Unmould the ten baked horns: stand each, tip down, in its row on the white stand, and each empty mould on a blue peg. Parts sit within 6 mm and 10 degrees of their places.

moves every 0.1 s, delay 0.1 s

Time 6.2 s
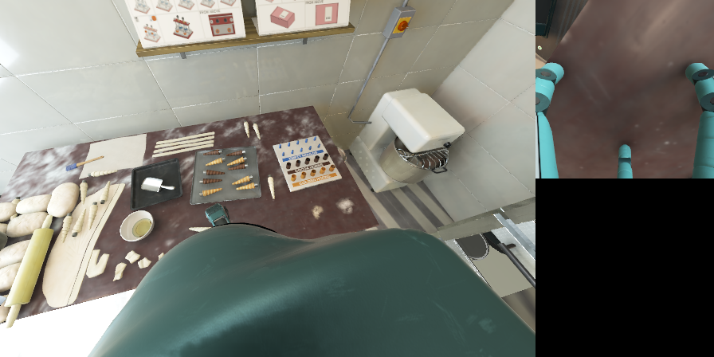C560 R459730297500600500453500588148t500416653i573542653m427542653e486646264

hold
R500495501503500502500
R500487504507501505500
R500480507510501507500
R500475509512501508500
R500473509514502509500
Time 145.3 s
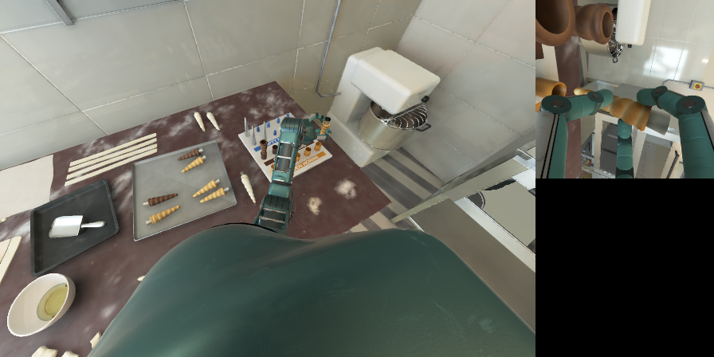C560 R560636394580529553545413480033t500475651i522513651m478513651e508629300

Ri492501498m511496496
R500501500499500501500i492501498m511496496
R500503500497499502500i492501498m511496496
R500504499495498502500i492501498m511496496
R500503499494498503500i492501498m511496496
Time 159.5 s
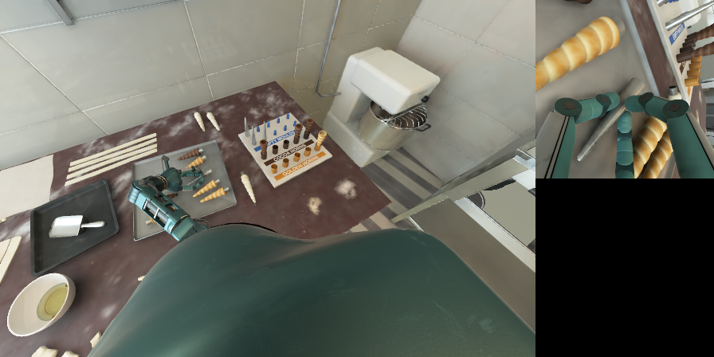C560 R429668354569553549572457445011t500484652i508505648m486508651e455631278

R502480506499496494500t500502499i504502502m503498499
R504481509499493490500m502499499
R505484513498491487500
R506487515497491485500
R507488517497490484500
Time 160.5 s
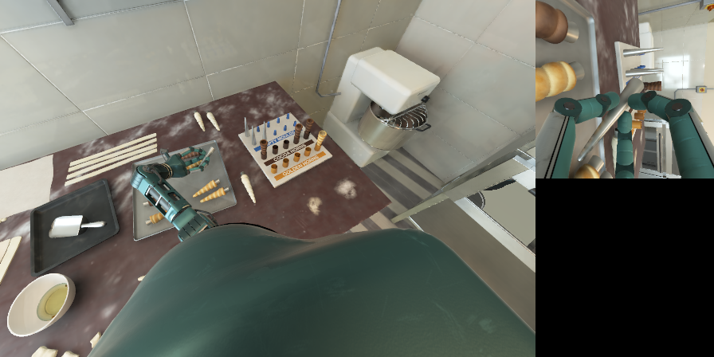C560 R436652372569525568556422472015t500484652i512507650m485509652e455628284

R511492523496490484500
R512491523496490484500
R512491524496491485500m504498498
R512492524496491485500
R512492523496491485500
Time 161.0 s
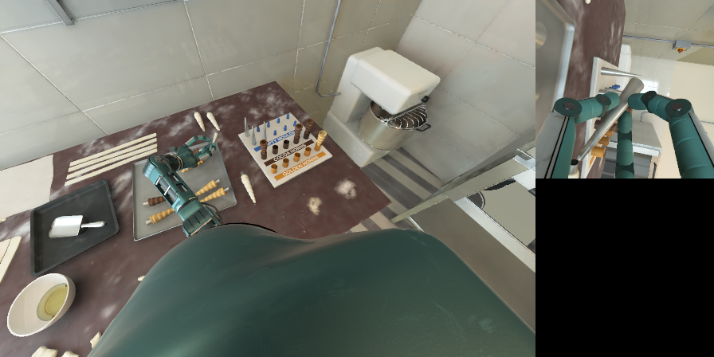C560 R441647383562513577537408485015t500484652i512507650m485509652e457627288

R512492523495491485500
R512492523495491485500
R513492523495491485500
R513492523494491484500
R513492522494491484500
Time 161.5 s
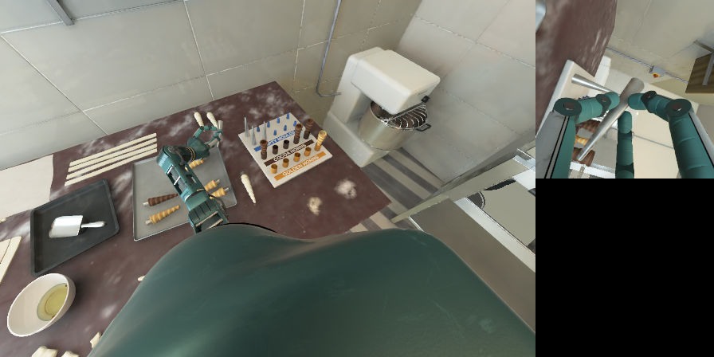C560 R448643396551504586511401498015t500484652i512507650m485509652e460625293

R513491522494491485500
R513491521494491485500
R513490521493492485500
R514490521493492485500
R514489520493492485500
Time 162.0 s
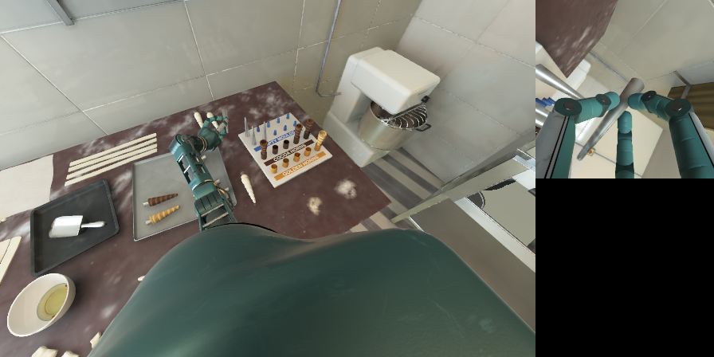C560 R454638408537502593482402509015t500484652i512507650m485509652e464623299

R513491518493493486500
R508493511495496491500
hold
hold
hold
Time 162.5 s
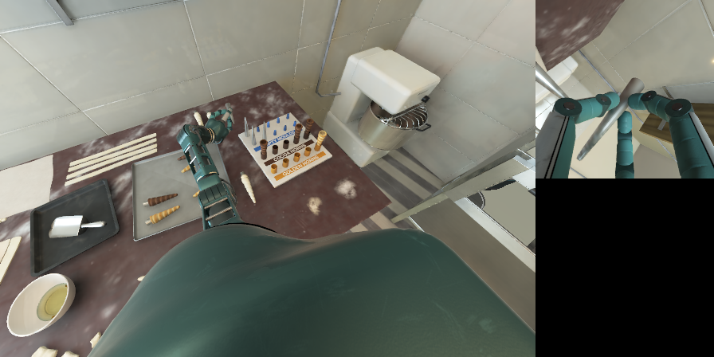C560 R459635414530505595465408515015t500484652i512507650m485509652e466620304

R500500500
R501499501500499499500
R507495507497496494500
R512491514493494489500
R516488517491493486500
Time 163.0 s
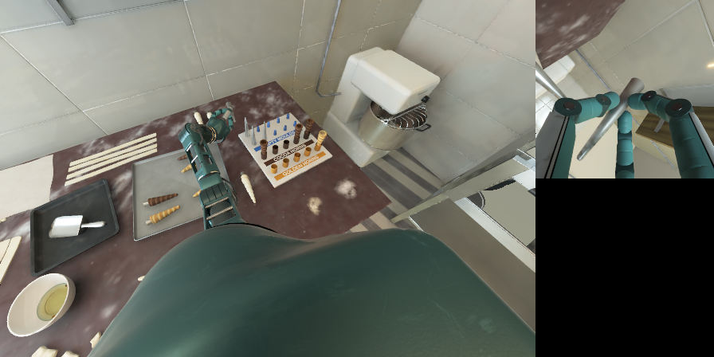C560 R460633416527506596459410517015t500484652i512507650m485509652e467620304

R517488516491492486500
R518489515491492486500
R517489514490493486500
R518489512490493486500
R519489511490493486500
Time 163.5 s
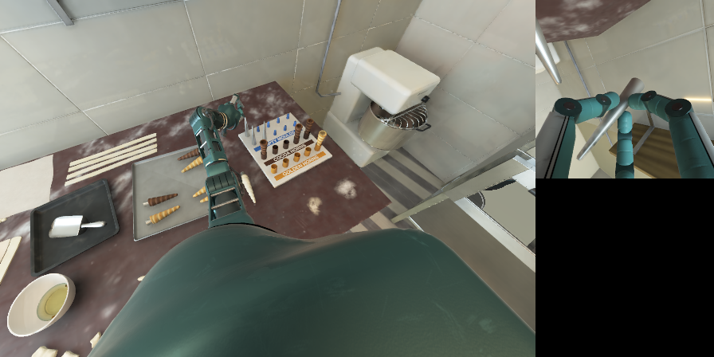C560 R469628424516518597435428524015t500484652i512507650m485509652e471615311

R520491509489493486500
R521492508489493487500
R522495507489493487500
R524496506489493487500
R526499504489493487500
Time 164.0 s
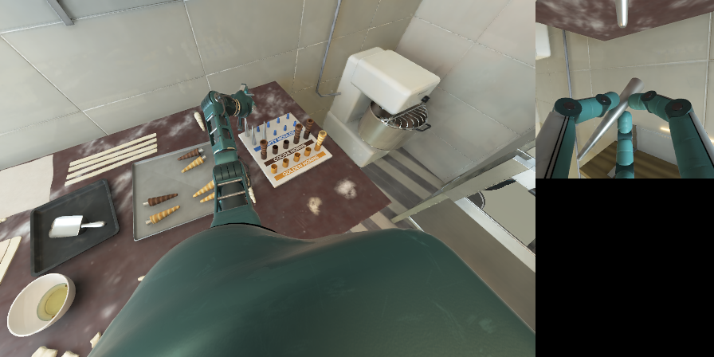C560 R480624429509534594416452526015t500484652i512507650m485509652e477609317

R527502503489493487500
R528505502489493487500
R528507501489493487500
R529510500489492487500
R529512499489492487500
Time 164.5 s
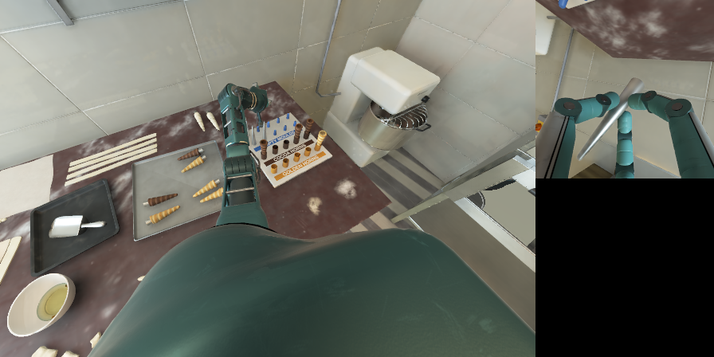C560 R495627430507551586405479521015t500484652i512507650m485509652e484607320

R529513497489493488500
R528514496489493488500
R527515495488492488500
R526515494488492488500
R525514494489492488500
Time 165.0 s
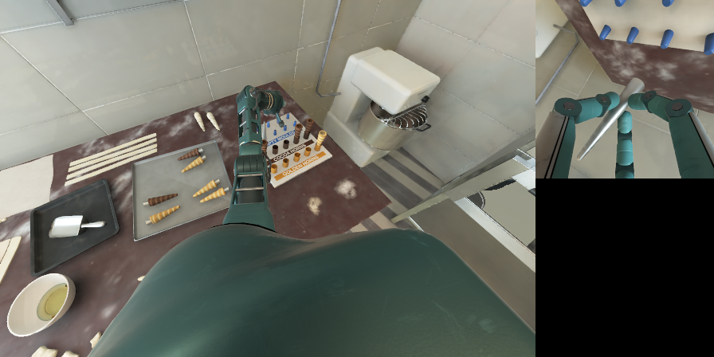C560 R510635428509566574400504508015t500484652i512507650m485509652e491607321

R524514493489493487500
R521514493488493488500
R518513494488492488500
R514511495490493489500
R511509495492494491500
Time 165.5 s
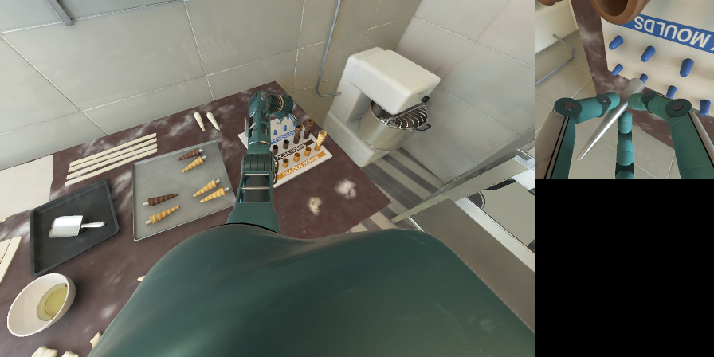C560 R522643424515578560404526490015t500484652i512507650m485509652e496606321

R507505497495497495500
R503502499498499499500
R500500500
hold
hold
hold
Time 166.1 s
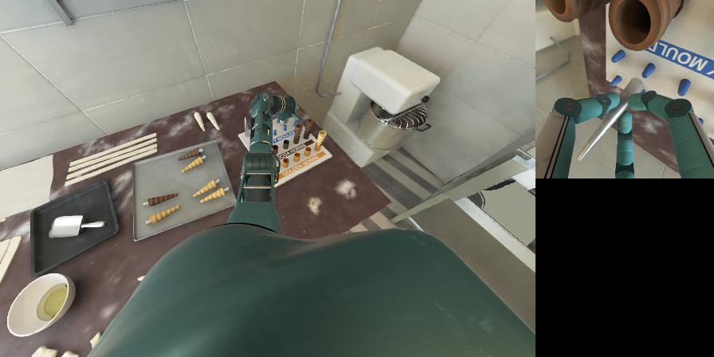C560 R524645423518581556406531485015t500484652i512507650m485509652e497606322

R499500499500499499500
R499501499
R499508499
R500516500500499500500
R500523500
R500524500
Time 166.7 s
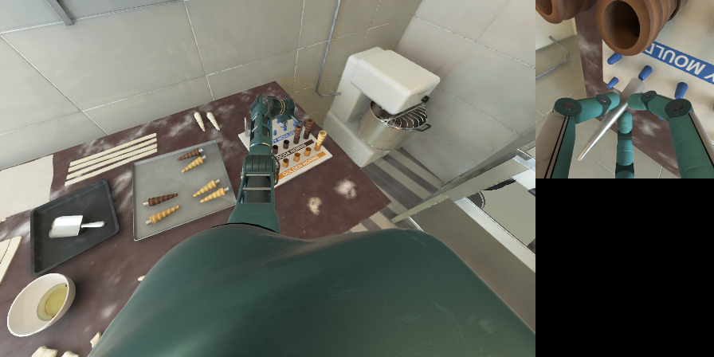C560 R524648423518581556407532483015t500484652i512507650m485509652e497607321

R500520500
R500513500
R500506499
R500502499
hold
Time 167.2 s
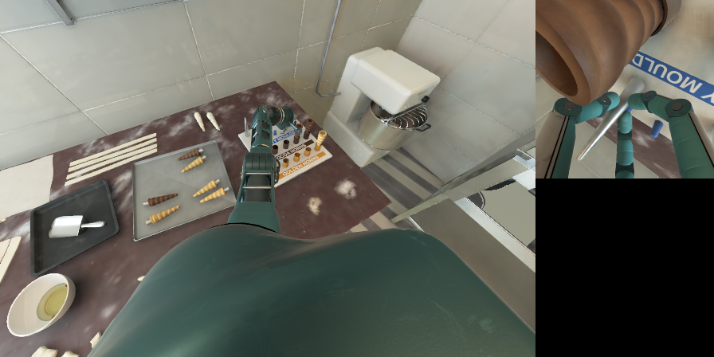C560 R524657422517581556407532483015t500484652i512507650m485509652e497606322

hold
Rt500502499m503499499
Rt500501500m501500500
Rt500499500m499500500
Rt500499500i501501500m499501500
Rt500498500i502501500m498501500
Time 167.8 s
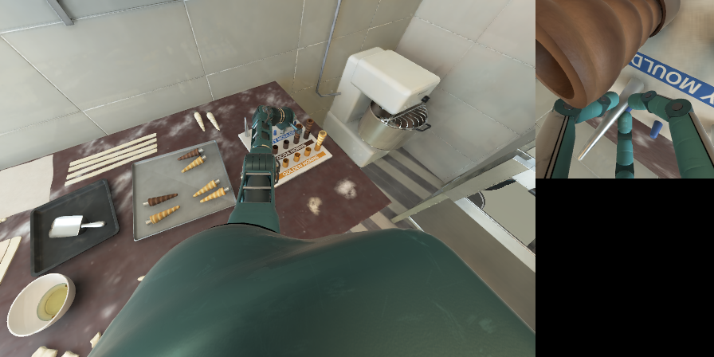C560 R524657422517581556407532483016t500482652i512507650m484509652e497606322

Rt500497500i503502500m498501500
Rt500494500i505503501m496502500
Ri506503502
Ri505503502
Ri504502501m498501500
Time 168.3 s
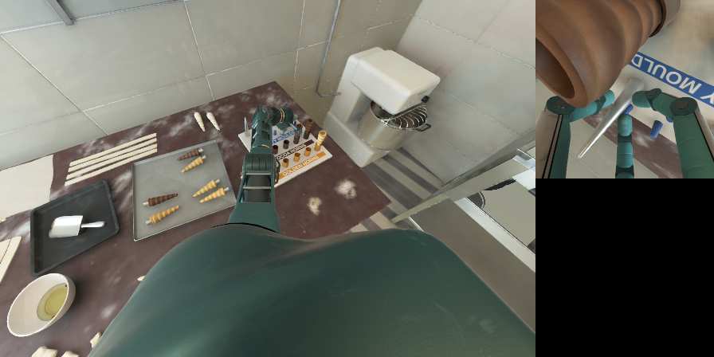C560 R524657422517581556407532483027t500477652i517510651m480511652e497606322

hold
R499496496
R499491490
R497483486
R495476484
R494469486
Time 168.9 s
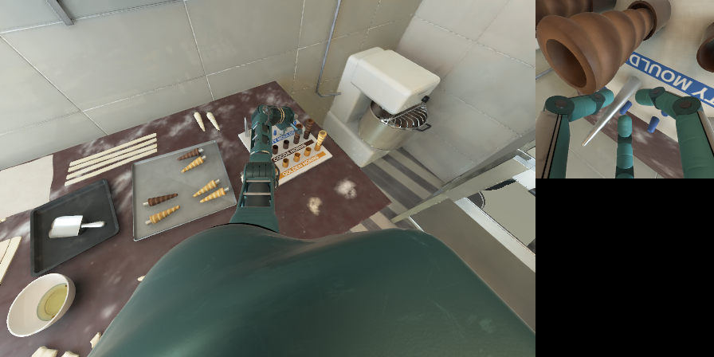C560 R523653419517581556407532483031t500476652i520512652m479512652e497612317

R495463490499501500500
R497458496
R499455500500500500500
R501459501
R501466501
